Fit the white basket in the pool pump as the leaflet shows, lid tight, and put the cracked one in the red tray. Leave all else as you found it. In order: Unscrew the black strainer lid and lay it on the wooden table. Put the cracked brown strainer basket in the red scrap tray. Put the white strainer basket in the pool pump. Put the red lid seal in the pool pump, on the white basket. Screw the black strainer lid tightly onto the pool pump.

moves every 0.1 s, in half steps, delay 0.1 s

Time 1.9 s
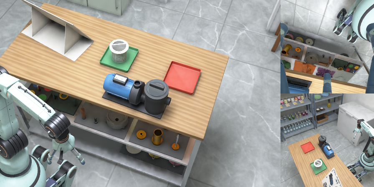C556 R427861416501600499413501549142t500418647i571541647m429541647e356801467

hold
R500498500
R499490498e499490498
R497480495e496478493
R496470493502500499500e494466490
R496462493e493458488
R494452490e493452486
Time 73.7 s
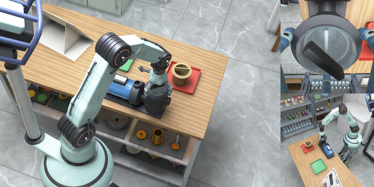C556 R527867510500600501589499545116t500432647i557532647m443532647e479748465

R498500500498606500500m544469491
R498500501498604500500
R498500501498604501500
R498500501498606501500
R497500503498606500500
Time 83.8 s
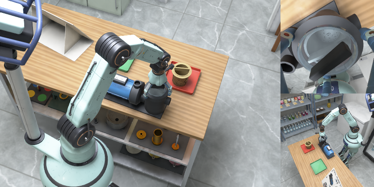C556 R527868509501600500514500401116t500434647i558533647m443532647e479748465

R502500500498528501500
R502500500498528501500
R504500501500528502500
R504500501500528502500i451473492m545472492
R504500501500530502500
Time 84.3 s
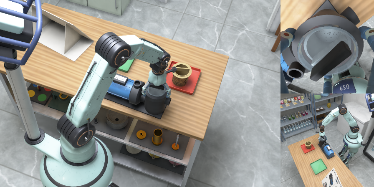C556 R526868509501600500487500401116t500434647i560531647m445534647e479748465

R504500501500530502500i450475492m543470492
R504500501500528502500
R504500499500520502500i447478492m540467492
R502500500500496500500i446480492m538466492
Ri444481492m537464492
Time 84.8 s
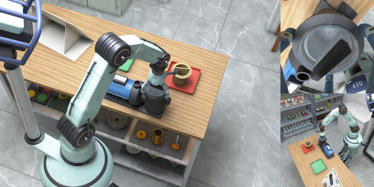C556 R526868510500600500471500404116t500433647i562528647m448536648e479748465

hold
Ri448478491m542467491
hold
Rt500522501i468485500m527481499
Rt500504501i494498501m504496501
Rt500498500i501501500m498501500
Rt500496500i503502500m496501500
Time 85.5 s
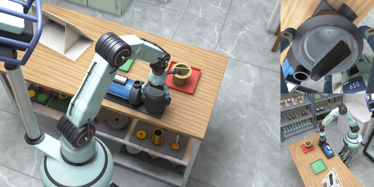C556 R526868509501600500476500403118t500433647i560531647m445535648e479748465

Rt500492499i505504500m493502500
Ri505506500m492502499
Rt500497499i501504500m496501499
Ri498502500m498500499
R500492500
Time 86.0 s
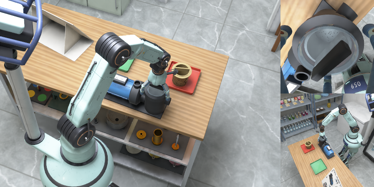C556 R526868510501600500474500403134t500425646i567537647m437537647e479748465

R500474500
R500452500
R500428500
R499414498
R492414492
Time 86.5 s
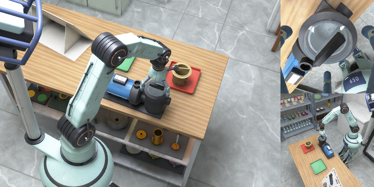C556 R526858510501600500474501403132t500426646i564537647m436537647e475744462

R480424481
R463446464
R455464456
R462476464
R473486475
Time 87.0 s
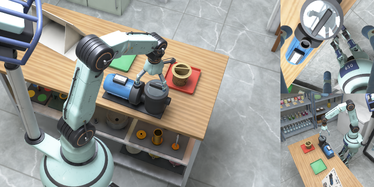C556 R519840502501600501474501403132t500426646i564537647m436537647e463736450

hold
hold
hold
R500500500500500502500
hold
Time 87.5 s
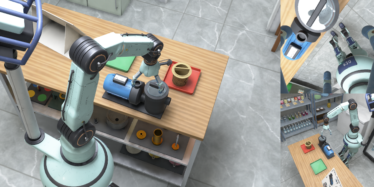C556 R516839499501600500474500403132t500426646i564537647m436537647e460735447

hold
hold
hold
hold
hold
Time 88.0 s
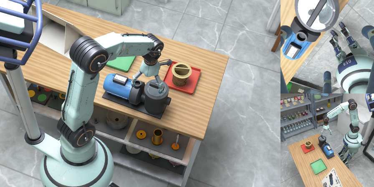C556 R516839499500600500474500403132t500426646i564537647m436537647e460735447

hold
hold
hold
hold
hold
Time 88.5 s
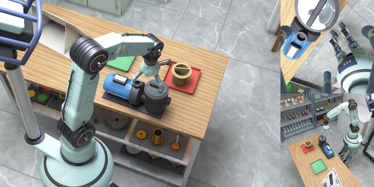C556 R516839499500600500474500403132t500426646i564537647m436537647e460735447

done
